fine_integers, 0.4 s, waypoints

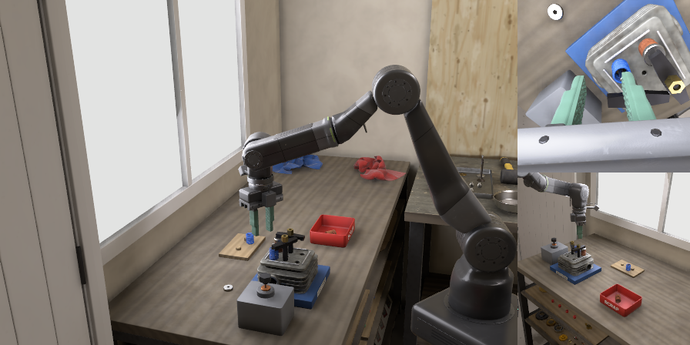R 482 365 182, 0 0 -100, 4 -100 0, 37. Base. Camera -633 1105 785, 79 -52 -31, -56 -83 -4
48159,36544,18237,-31400,-640,37,3654,0,0,0

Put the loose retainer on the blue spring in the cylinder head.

53788,44629,5101,-31403,-646,50,3654,7,5,0
